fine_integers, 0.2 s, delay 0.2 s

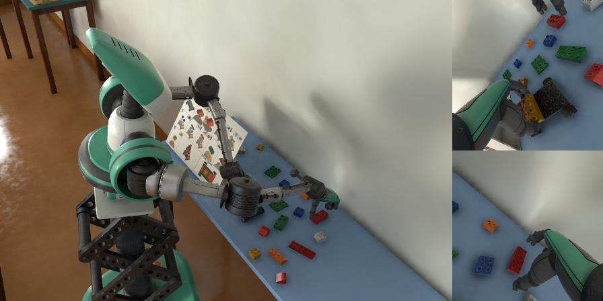R 685 -195 54, 0 -1 -100, 93 36 0, 89, tips 15 -5 124, 23 99 125, 6 99 125, -10 40 66, -21 39 59. L 422 -55 51, -14 15 -98, -94 -33 9, 58, tips 15 -9 124, 24 -82 125, 6 -81 125, -10 -43 56, -22 -41 51. Base. Camera -26 -1215 1285, 24 74 -63, 96 -28 3
68541,-19479,5368,17744,25810,-130,8938,1453,-547,12434,2335,9924,12532,607,9859,12520,-969,4005,6596,-2115,3889,5926,42221,-5484,5137,-25089,17976,3139,5792,1547,-859,12443,2353,-8161,12516,636,-8140,12460,-978,-4311,5567,-2160,-4132,5092,0,0,0

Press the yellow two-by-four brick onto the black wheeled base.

68689,-19457,5232,17749,25826,-150,8932,1458,-546,12436,2332,9920,12534,606,9877,12519,-975,4007,6611,-2107,3951,5857,42149,-5331,3976,-25090,18004,3232,4300,1720,-4057,11841,2258,-6677,12340,575,-6569,12121,-988,-4332,5527,-2085,-4047,5165,-9,-1,0
